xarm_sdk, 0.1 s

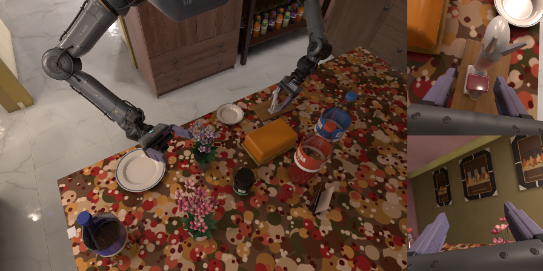R 488 -385 369, 87 24 43, 26 -97 1, 94. L 376 233 71, -7 -51 -86, -99 14 0, 66. Base. Camera 849 -533 942, -49 33 -81, 58 82 -1
right.set_servo_cartesian([488.2, -385.1, 369.1, 0.9, -64.4, -165.9])
right.set_gripper_position(850)
left.set_servo_cartesian([376.0, 233.4, 70.8, 179.8, -30.7, -97.9])
left.set_gripper_position(597)
base.move(0.0, 0.0, 0.0)

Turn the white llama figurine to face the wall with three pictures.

right.set_servo_cartesian([488.3, -384.9, 369.1, 0.9, -64.4, -165.8])
left.set_servo_cartesian([375.2, 234.3, 70.6, 179.9, -30.6, -97.9])
left.set_gripper_position(235)
